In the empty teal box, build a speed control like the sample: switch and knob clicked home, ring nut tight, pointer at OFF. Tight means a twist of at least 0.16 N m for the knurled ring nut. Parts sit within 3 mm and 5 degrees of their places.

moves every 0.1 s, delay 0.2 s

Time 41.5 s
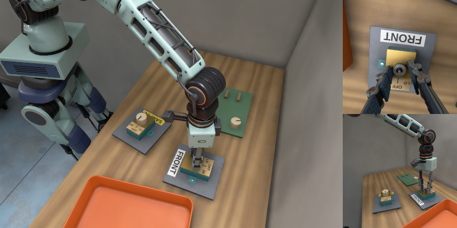C548 R519655350500600500488500599034e456547398

R500500500500442500500
R500500500499441500500
R500500500499441500500
R500500500500442500500
R500500500500442501500
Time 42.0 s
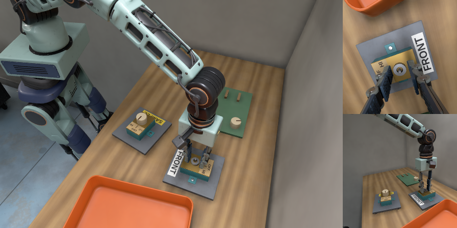C548 R519655350500600499406501534034e452547392

R500501500500442501500
R500500500500441500500
R500500500500441500500
R499500500500455500500
R500500500500478500500
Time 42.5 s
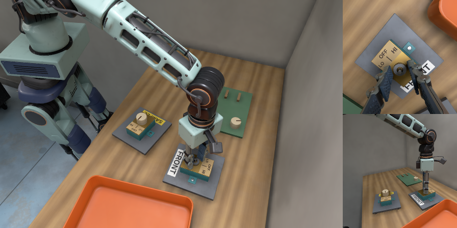C548 R519655350500600500426500433034e448550387

hold
hold
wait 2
R500500500500500500478
hold
hold
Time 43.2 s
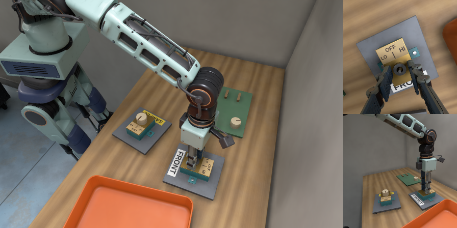C548 R519655350500600500450500414034e446551385

hold
hold
hold
R500500500500504500500
R500500500500524500500
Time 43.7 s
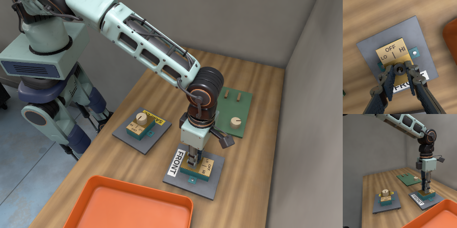C548 R519655350500600500450500414023e446551385

R500500501500545500500
R500500501500555500500
R500500500500557500500
R500500500500556499500
R500500500500558499500
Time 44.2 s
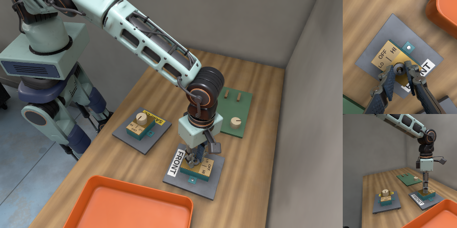C548 R519655350500600500411500454023e448549388

R500500500500557499500
R500500500500557499500
R500500500500558499500
R500500500500558500500
R500500500500557500500
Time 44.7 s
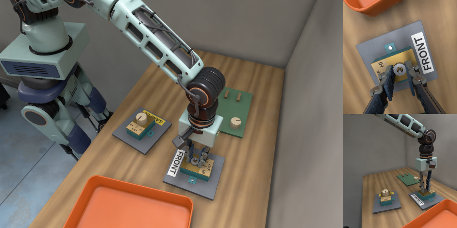C548 R520655350500600500416500554023e453547393

R500500501500557499500
R500500501500556499500
R500500501501558500500
R500500501501557500500
R500500501501557500500
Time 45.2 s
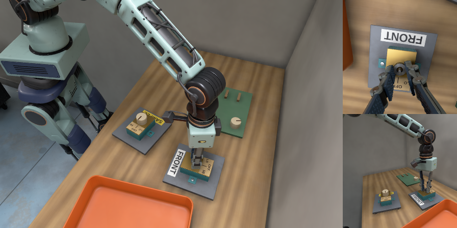C548 R520656350501600500508500600023e457547399

R500500501501557499500
R500500501500557499500
R500500501500558499500
R500500501501557499500
R500500501501557499500
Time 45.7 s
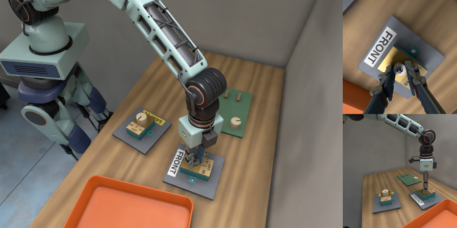C548 R520656350500600499591500541023e461548405

R500500501500556499500
R500500501500557499500
R500500501500558499500
R500500501500558499500
R500500501500557499500
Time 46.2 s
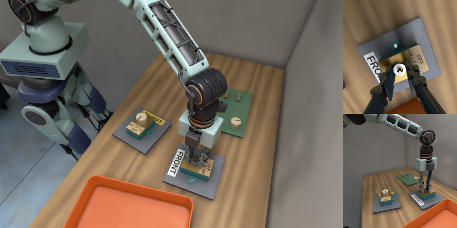C548 R519656350500600500580500440023e465550410

R500500501500557500500
R501500501500557500500
R500500501500556500500
R500500501500554499500
R500500501500535499500
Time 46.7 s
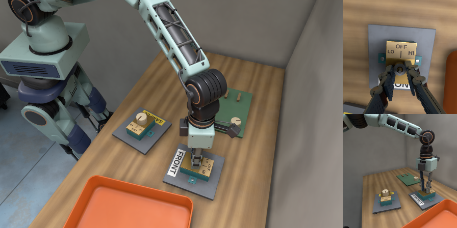C548 R519656350500600500486500401024e469553415

hold
hold
hold
R500500501500508500500
R500500501501514500500
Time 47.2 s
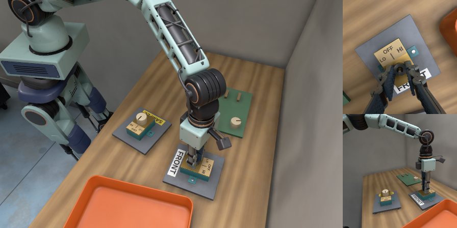C548 R519656350501600499440500420023e470554417

R500500501501511500500
hold
hold
R501500501500501500513
hold
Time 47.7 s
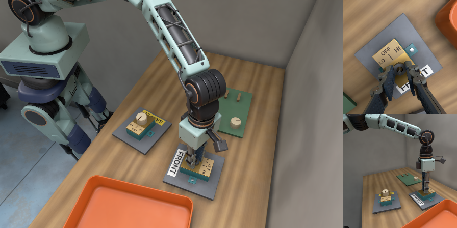C548 R519656350501600500430500428024e471555417

R500499501
hold
hold
hold
hold
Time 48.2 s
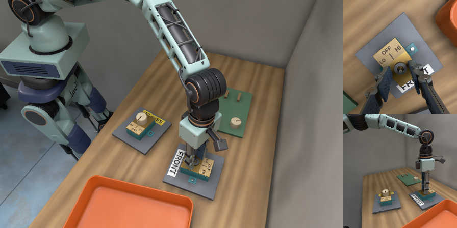C548 R519656350501600500430500429037e471555417

R500490500500500500513
R502479501500499500500
R508471509500493500500
R516472519500486500500
R528482531500476500500
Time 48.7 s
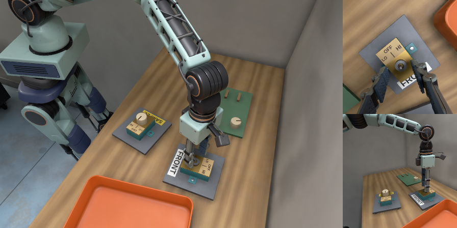C548 R520650351501600500431500428050e470553418

R536494540500468500500
R540501544500465500500
R540501546500465499500
R539500545500465499500
R539500544500466499500
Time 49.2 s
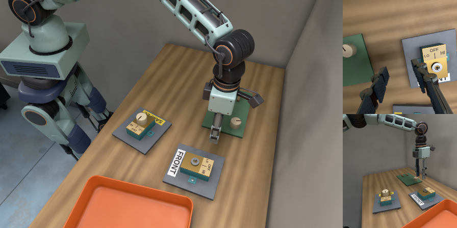C548 R537643370501600500476501403050e472550425

R537505540500468499500
R533511537500471499500
R523519526500479499500
R515524516500487499500
R507525507500494499500
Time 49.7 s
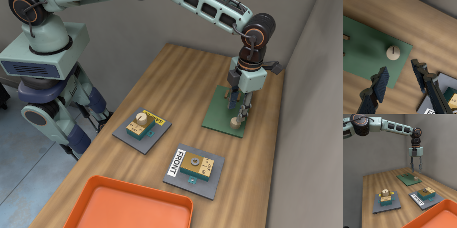C548 R556646392502600501534500406050e476561429

R503521502
R501512500
hold
hold
hold
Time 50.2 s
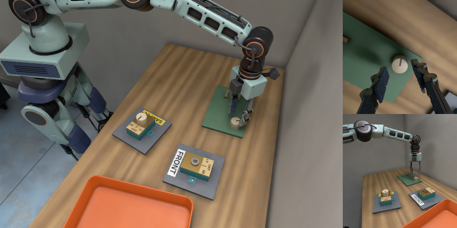C548 R559656395503600501542500409050e478569429

hold
R500507500
R500514501501500500500
R500516501
R500513500
